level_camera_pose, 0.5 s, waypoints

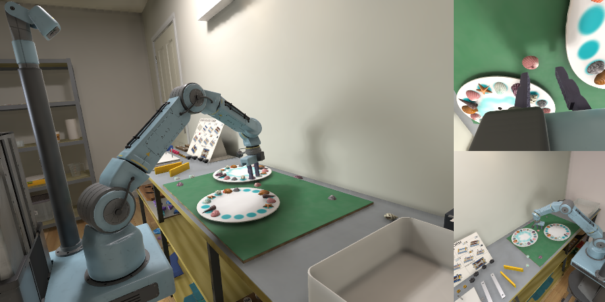R 101 319 1031, 8 100 -6, -61 0 -79, 39. Camera 1221, -2 20 98, 100 9 0
R525580508508600494439500421039

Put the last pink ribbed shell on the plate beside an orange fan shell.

R529584510500600499431499427039
